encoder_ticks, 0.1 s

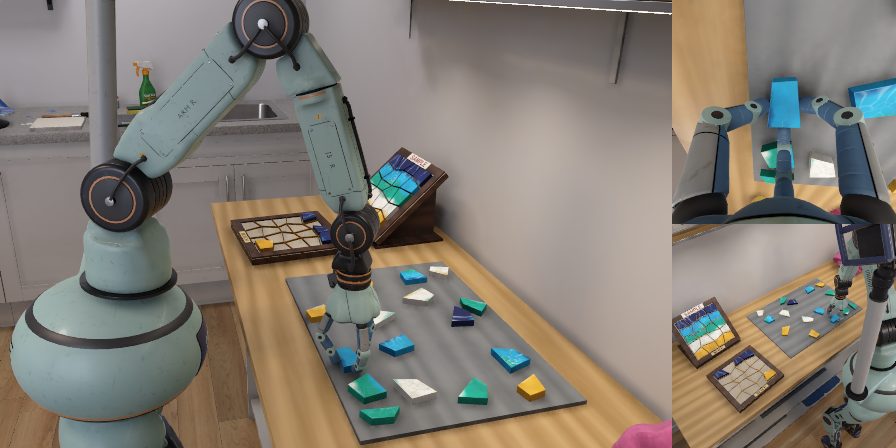R joints 23 32 126 6 17 -6, 345 -157 26, -1 0 -100, 92 -40 -1, 36, tips 0 -27 147, 24 14 147, -20 11 147. Torso joints 312. Base. Camera 49 -1074 654, 26 90 -36, 96 -27 1
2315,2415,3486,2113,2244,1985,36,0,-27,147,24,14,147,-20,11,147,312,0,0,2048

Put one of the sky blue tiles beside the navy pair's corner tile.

2315,2414,3486,2113,2244,1986,19,0,-18,145,14,8,144,-16,9,145,312,0,0,2048
